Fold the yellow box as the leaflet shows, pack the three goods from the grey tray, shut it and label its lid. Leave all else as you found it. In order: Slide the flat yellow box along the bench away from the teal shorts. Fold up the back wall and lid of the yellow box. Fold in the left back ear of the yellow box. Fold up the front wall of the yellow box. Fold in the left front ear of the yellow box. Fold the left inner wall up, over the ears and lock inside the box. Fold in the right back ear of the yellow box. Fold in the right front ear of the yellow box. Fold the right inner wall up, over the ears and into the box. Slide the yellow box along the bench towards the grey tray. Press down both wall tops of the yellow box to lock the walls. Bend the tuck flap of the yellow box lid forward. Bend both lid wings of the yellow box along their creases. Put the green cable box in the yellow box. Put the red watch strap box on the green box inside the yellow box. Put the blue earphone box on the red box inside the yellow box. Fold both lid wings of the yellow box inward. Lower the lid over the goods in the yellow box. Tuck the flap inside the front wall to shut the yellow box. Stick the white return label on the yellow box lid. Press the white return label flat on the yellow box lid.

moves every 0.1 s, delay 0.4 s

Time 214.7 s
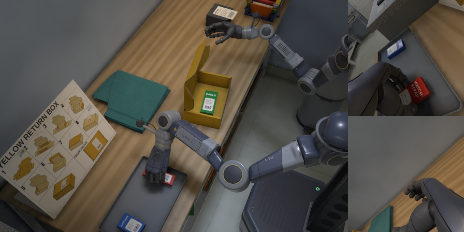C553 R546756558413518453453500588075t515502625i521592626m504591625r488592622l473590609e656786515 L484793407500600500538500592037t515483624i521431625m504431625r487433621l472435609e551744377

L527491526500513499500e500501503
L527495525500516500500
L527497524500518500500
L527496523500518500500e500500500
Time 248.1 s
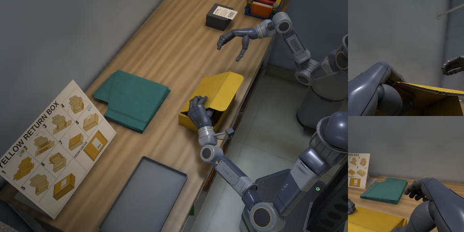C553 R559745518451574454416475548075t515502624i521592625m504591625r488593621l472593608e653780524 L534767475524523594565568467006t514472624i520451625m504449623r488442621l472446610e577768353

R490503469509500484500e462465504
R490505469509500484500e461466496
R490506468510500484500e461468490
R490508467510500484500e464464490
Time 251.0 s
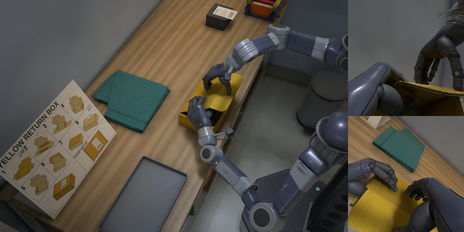C553 R546759479516598491414518547075t515501624i521592625m504591625r488593621l472593608e608732528 L533768475524524594566567467013t514476625i521449625m504446624r488439621l473442610e577769353

Rt500501500 Lt503512498m500492500r500492500l500495499
Lt503504499r500498500
Lt502497501m500498500
L501500499t501493502
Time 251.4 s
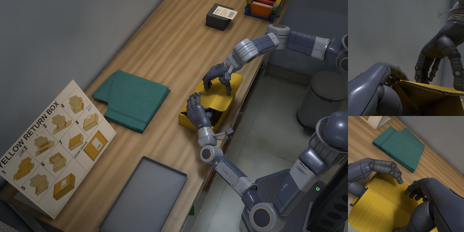C553 R546759479516598491414518547075t515501624i521592625m504591625r488593621l472593608e608732528 L533768474523524594566567467067t515502623i521419626m504419625r488418622l472413610e577769353

L497501493498503499500t500491502
Rt500500501 L492502485495507499500t498491502
L490502479495507499500t497492501
R501500500 L491502478496504500500t497492501
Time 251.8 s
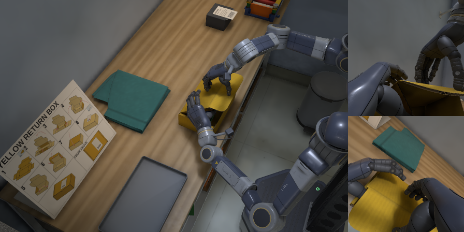C553 R546759479516598491414518547075t515502624i521592625m504591625r488593621l472593608e608732528 L533768474523524594566567467086t518512621i521411625m504411625r488410622l473410609e577769353

L493502478496502500500t498492501
L494502479497502500500t499497500
Rt500499499 L494501479498501500500t500498500
L493501480t500498500
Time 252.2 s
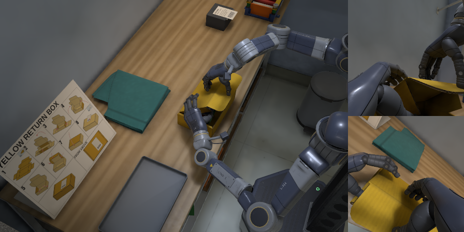C553 R546759479516598491414518547074t515503625i521592625m504591625r488593621l472593608e608732528 L530769469530528591564564459078t516504624i521411625m504411625r488410622l473410609e573761349

L491500480499500500500
L491500481499501500500
L489500486497502498500
Rt500499500 L488501493495503496500
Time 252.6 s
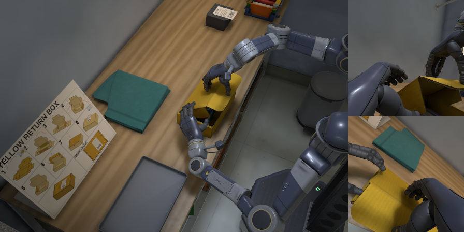C553 R546759479516598491414518547074t515503625i521592625m504591625r488593621l472593608e608732528 L527770459533532589563562455071t515497624i521411625m504411625r488410622l473410609e572755344

L486504502491505495500
L483506510488507493500
L482506515487508492500
L482506516486507492500
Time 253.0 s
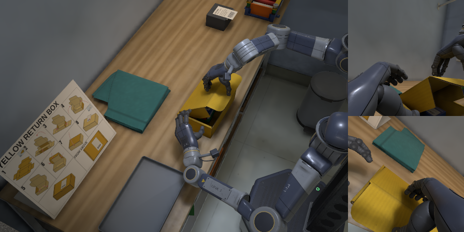C553 R546759479516598492414518547075t515502624i521592625m504591625r488593621l472593608e608732528 L522771451534534588564560452070t515496624i521411625m504411625r488410622l473410609e572751341

L482506515486507492500
L482506515487508492500
Rt499500500 L482507515487508492500
L482507515486507492500
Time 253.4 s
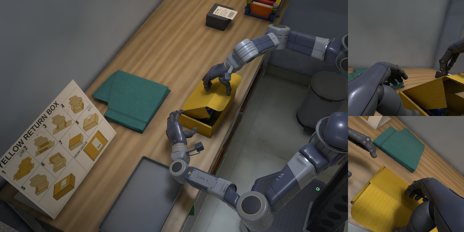C553 R546759479516598492414518547075t515501624i521592625m504591625r488593621l472593608e608732528 L515774453546543577564545437070t515496624i521411625m504411625r488410622l473410609e560740349

L485507515486504494500
L490509515488501496500
L503515515491502497500
L515521514495503497500
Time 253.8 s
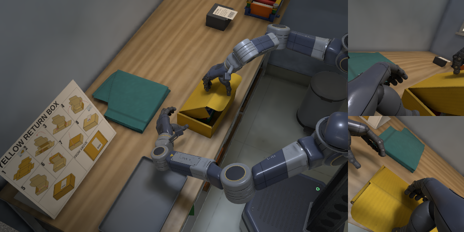C553 R546759479516598492414518547075t515501624i521592625m504591625r488593621l472593608e608732528 L507777459561550561559522423070t515496624i521411625m504411625r488410622l473410609e549731368

L513515509
Rt500501500 L506505503
hold
hold
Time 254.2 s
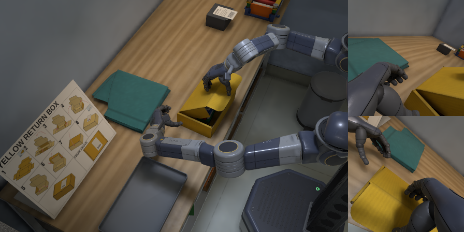C553 R546759479516598491414518547075t515501624i521592625m504591625r488593621l472593608e608732528 L503783466568555548556503417070t515496624i521411625m504411625r488410622l473410609e546731386

hold
hold
L503498500
hold
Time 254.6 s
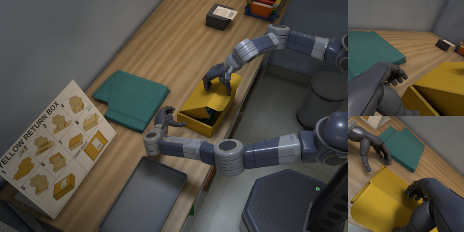C553 R546759479516598491414518547075t515502624i521592625m504591625r488593621l472593608e608732528 L506787468570554547555501417070t515496624i521411625m504411625r488410622l473410609e547733387

L502498500
hold
hold
L506502503500502500500
R501501500500500501500 L511504506500503499500
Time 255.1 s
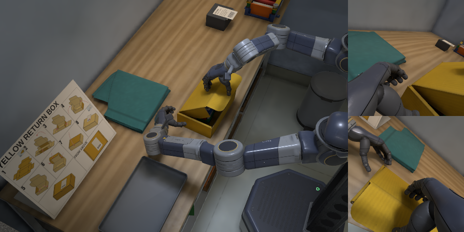C553 R546759479516598491414518547075t515502624i521592625m504591625r488593621l472593608e608732528 L506786468570555547555501417070t515496624i521411625m504411625r488410622l473410609e547733386

R499506500502500504500 L513505507500503499500
R497512501504501507500t500501501 L512504506501502499500
R495515501506501510500 L508502504
R494516503506500511500
R493515504505500510500t501506501
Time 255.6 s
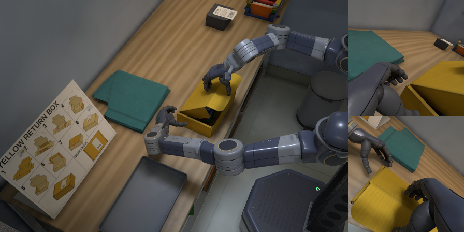C553 R546759479515598491414518547075t515502624i521592625m504591625r488593621l472593608e608732528 L508787469571554545553500415070t515496624i521411625m504411625r488410622l473410609e547733388

R491513505505500509500t502508501
R491512505505500509500t502510501
R493513505504500508500t503511501e505505504 L503499500500501500500i501503500
R495516504504500508500t503511501e505506503
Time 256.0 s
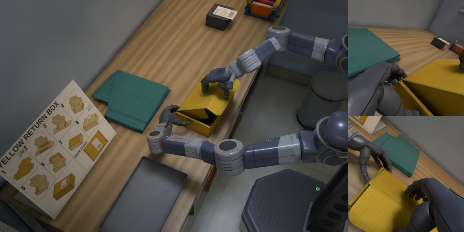C553 R544765480503600499413503549080t514497624i521592625m504591625r488593621l472593608e610736529 L511789471572553544552501414070t515496624i521409625m504411625r488410622l473410609e547734388

R498517502505501509500t503510501e505509502 Li501504501
R502518499506501511500t503509501
R505516498506500512500t504510501 Li501505501
R504509499504500508500 Li501506501
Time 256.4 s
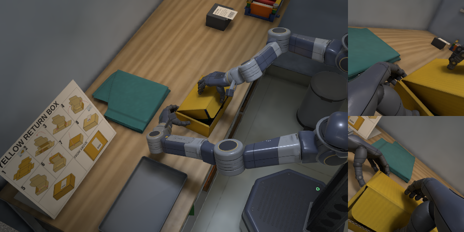C553 R540771482491599506413489548078t513498624i521592625m504591625r488593621l472593608e612739530 L511789471572553544552501414071t515496624i521408625m504411625r488410622l473410609e547734388

R501503500t504510500 Li501507501
L503500500
Li501507500
Li501507500
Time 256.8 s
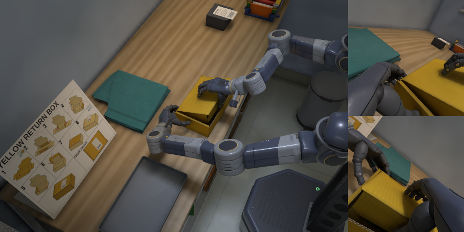C553 R540778482476596514416473546076t514500624i521592625m504591625r488593621l472593608e614743531 L511789471572553544552501414071t515496624i521408625m504411625r488410622l473410609e547734388

Rt504505501i500503500m500504500r500503500l500503499 Li501508500
R496498503497501496500t504497503i500508501m500512500r500509500l500510495
R494497504495501491500t505492501i500514499m500514500r500511500l500510495
R497497502495501492500t504491499
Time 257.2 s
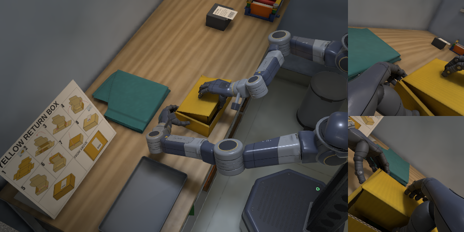C553 R540779482474596515416470546074t514502624i521592625m504591625r488593621l472593608e615744531 L510789471572553544552501415071t515496624i521409625m504411625r488410622l473410609e547734388

R501498500496501494500t504495498r500506500l499505497
R502499499497500496500l499504498
R503499498498500498500t502499500
R505500498499500498500r500501500 Li500503500
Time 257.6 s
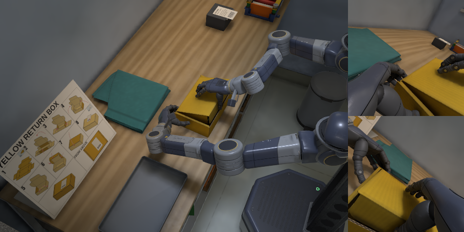C553 R539778483483598510414480548096t516491624i521603625m504604626r488602621l473600605e614743530 L510789471572553544552501415070t515496624i521410625m504411625r488410622l473410609e547734388

R505501498t499501500 Li499501500
R505505498t497501500e500500500
R505509498501500501500 Li499499500
R504511499501500501500 Li500498500
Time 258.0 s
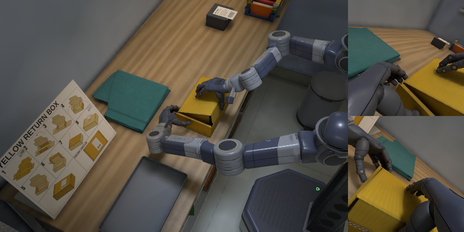C553 R540779482488599507414486549096t519487623i521604625m504606625r488607621l472603603e614743530 L511789471573553544551501414068t515496624i522415625m504411625r488410622l473410609e547734388

R503513499t499500500 Li500497500
R502514500 Li500497500
R502514500500500500500m500497501 Li500497500
Rm500497501
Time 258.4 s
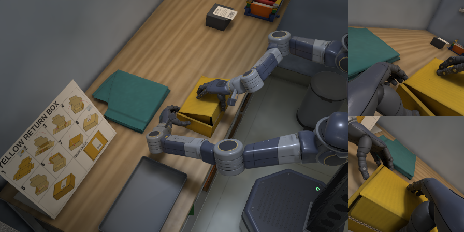C553 R541781481487599508414485548096t516488623i521606624m504608625r488607621l472604602e614744530 L511789471573553544551501414068t515496624i521415625m504411625r488410622l473410609e547734388

hold
R501504501499500498500m500497501
hold
Rm500496501
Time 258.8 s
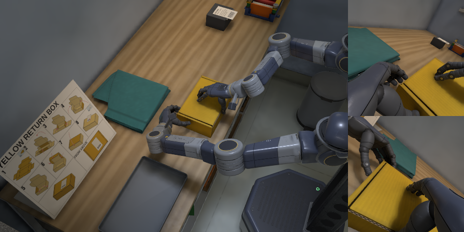C553 R542784481485599509414483548096t515487623i521605625m504608625r488607621l472604602e615746530 L511789471573553544551501414070t515496624i521411625m504411625r488410622l473410609e547735388

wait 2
Rm500496502
Rt500501500
hold
Rt500502500m501495501
hold
Rt500503500
hold
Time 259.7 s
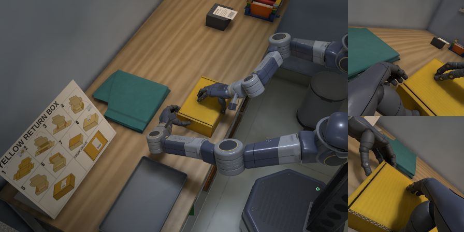C553 R542784481485599509414483548096t515487623i521605625m504607625r488607621l472604602e615746530 L511789471573553544551501414070t515496624i521411625m504411625r488410622l473410609e547735388

Rt500504501
Rt500504502
hold
Rt500504501m500494502
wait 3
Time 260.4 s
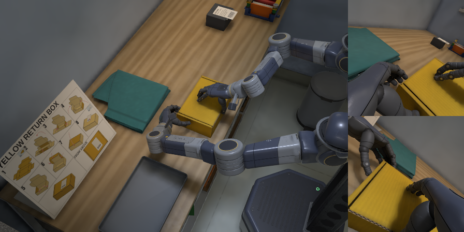C553 R542785481485599509414483548096t515489622i521605625m504607625r488607621l472604602e615746530 L511789471573553544551501414070t515496624i521411625m504411625r488410622l473410609e547735388

hold
Rt499502500m500493501
Rm500492501
hold
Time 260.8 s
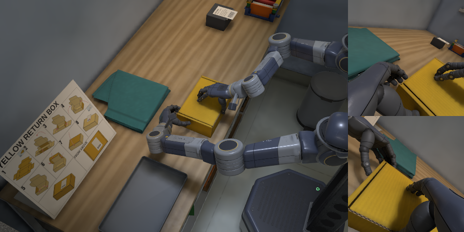C553 R542785481485599509414483548096t515490623i521604625m504608625r488607621l472604602e615746530 L511789471573553544551501414070t515496624i521411625m504411625r488410622l473410609e547735388

hold
Rt500503501m501492502
hold
Rm501492502
hold
Rm500492502
hold
Rm500491501
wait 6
Rm501490502
hold
hold
hold
R506494501499499498500t500508503i500495501m500490501r500494500l500497502 L494492497499499500500
R512484503499497498500t500506502i500488501m500486500r500488500l500491505e504492508 L488485492499498501500
R517476510m499490499r500488500e510489516 L486482490500497502500
R521474517t500499500m500490499r500488500l501491504e515491519 L488480489500497502500
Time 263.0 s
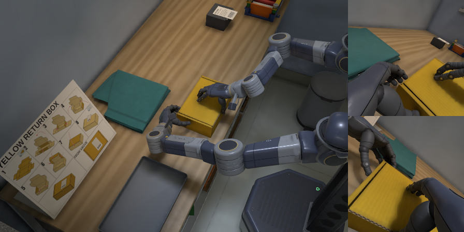C553 R542784481485599509414483548096t515489623i521604625m504607625r488607621l472604602e615746530 L511789471573553544551501414070t515496624i521411625m504411625r488410622l473410609e547735388

R523475523500499500500i500493499m500488500r500488500l501490503e520492521 L491475487500499501500
R522477525i500490499m500488500r500488500l501490502e522493521 L494470485500501500500
R514487517t500499500i500490500m500488500r500488500l500488501e515496513 L496466483500502499500
Ri500489500m500488500r500488500l500487500 L499467483500503498500
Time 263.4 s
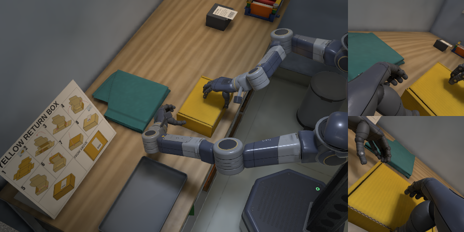C553 R547777484486599507413485546083t515495625i521592626m504593625r488595621l472596606e617744534 L505783467570554546554501416070t515496624i521411625m504411625r488410622l473410609e546732387

R500499500t500499500i500488500m500489500r500488500l500488500 L500479489
Ri500488500m500495500r500495500l500495500
Ri500495500m500497500r500495500l500496500 L502499500
Rt500501500i501500500
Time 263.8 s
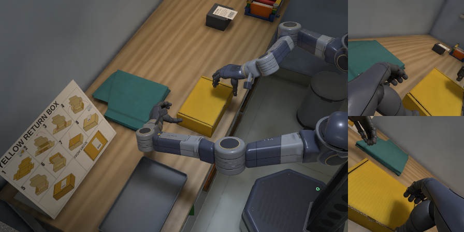C553 R554770492486599507412484545073t515492624i521582625m504578625r488581621l473583609e626741542 L502770461571554544553500415070t515496624i521411625m504411625r488410622l473410609e546725384

Rt500511502i500497499m500497499
Rt500503500i500498500m500499500
Rt500509500
Rt500507499
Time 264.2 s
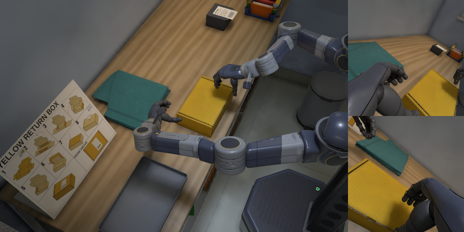C553 R554770492486599507412485545064t515492624i521571626m504571625r488572622l473574609e626741542 L502766459572553544552500414070t515496624i521411625m504411625r488410622l473410609e546723383

Rt500509499 B500493500
Rt500509499 B500481500
Rt500512500 L503499502500500500500 B500472500
Rt500515500 B500475500
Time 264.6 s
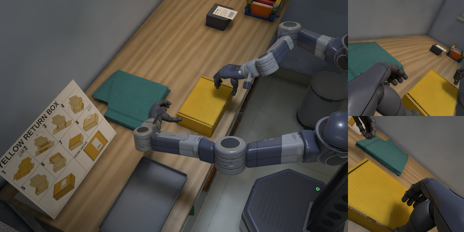C553 R554770492486599507412485545054t515500625i521570625m504569625r488570622l473572609e625741542 L502766459572553544552500414070t515496624i521411625m504411625r488410622l473410609e546723383

Rt500508500i500499500 B500487500
Rt500510499i500494499m500497499
Rt500503500i500500499m499500500
Rt500506499i500498499m500499499
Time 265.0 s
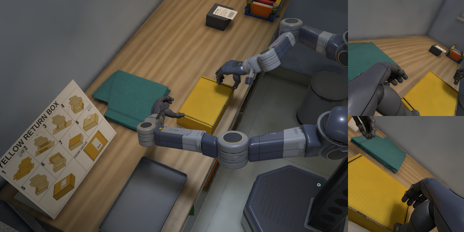C553 R558770500486599507412485545042t515513624i521569626m504569625r488570622l473572609e629741548 L506766466572553544552500414070t515496624i521411625m504411625r488410622l473410609e549723389

Rt501513497i500496499m500498499
Rt500502500i500501501m501500500
Rt500506499i500498500m500499500
Rt499494502i500505501m500502501
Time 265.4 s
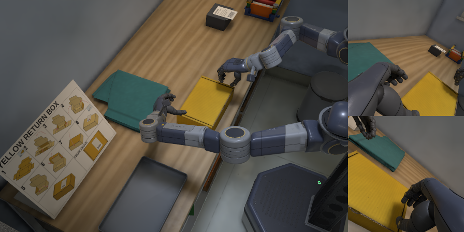C553 R558770500487599508412485545030t515523624i521567625m504568625r488570622l473572609e630741551 L506767467572553544552500415070t515496624i521411625m504411625r488410622l473410609e550723392

Rm500502501 L501499498
hold
R502499504500500501500 L502499500
R509499523497501507500
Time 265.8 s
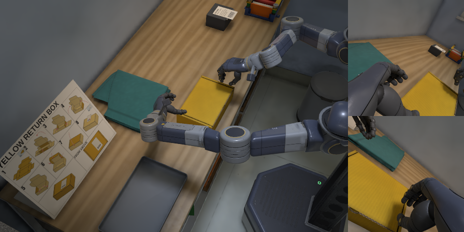C553 R559770502486599507412485545023t516529623i521566625m504567624r488570622l473572609e630741551 L507766468572553544552500414070t515496624i521411625m504411625r488410622l473410609e550723392

R515498538495502512500e555516524
R513498528496502509500 Le500507502
R506499509 Le501511500
R500500500 Le501513500
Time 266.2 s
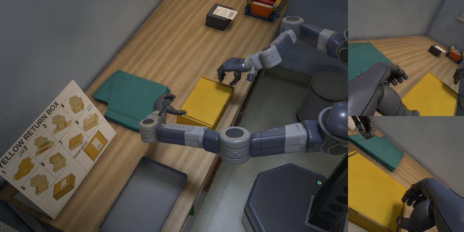C553 R559770503485599507412483545030t515525624i521569625m504569625r488570622l473572609e631741551 L506766468573553544552500414070t515496624i521411625m504411625r488410622l473410609e550723392

Le501513501
Le502512501
Le502513502
Le502513504
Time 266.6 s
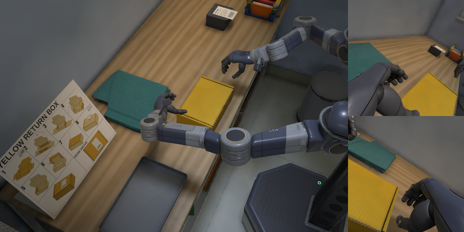C553 R562769513474597503416476548030t515525624i521569625m504569625r488570622l473572609e646745558 L507766468572553544552500414070t515496624i521411625m504411625r488410622l473410609e550725391

Le502512505
Le502511505
Le502511506
Le502511507
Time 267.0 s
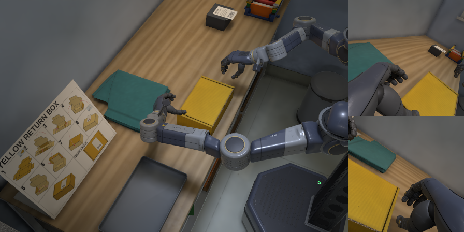C553 R562769512475597503416477548030t515525624i521569625m504569625r488570622l473572609e646745558 L506766468572553544552500414070t515496624i521411625m504411625r488410622l473410609e551730390

R502499504500500501500 L502499500501500501500e504511504
R509499522498501507500 L504500499505497505500e507518486
R516499540496502513500 L506499498509494510500e513525470
R520498548496503515500 L508498498510492512500
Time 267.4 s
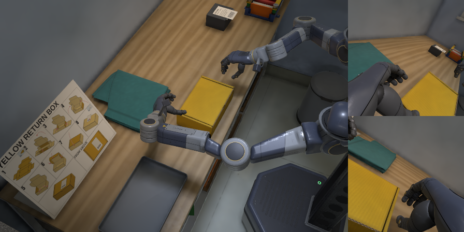C553 R562769512475597503416477548030t515525624i521569625m504569625r488570622l473572609e646745557 L506766468572553544552500414070t515496624i521411625m504411625r488410622l473410609e552736391

R521499550497504515500e574519491 L508498498511492512500
R519501549498505514500e566516484 L506500498511492512500
R518502549500506513500e557515479 L505501498511492512500
R517503549501506513500e548515475 L505500498511492511500
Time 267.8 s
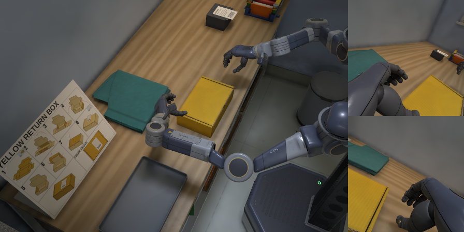C553 R566769524463593500420468551030t515525624i521569625m504569625r488570622l473572609e661749560 L507767468564556553556513418070t515496624i521411625m504411625r488410622l473410609e555744384

R518503548503505513500e540514473 L506500498510492511500
R518503548505505512500e532513474 L507500498507491512500
R518504548506505511500 L508500499503489512500
R517505547507504510500 L508500499499488512500
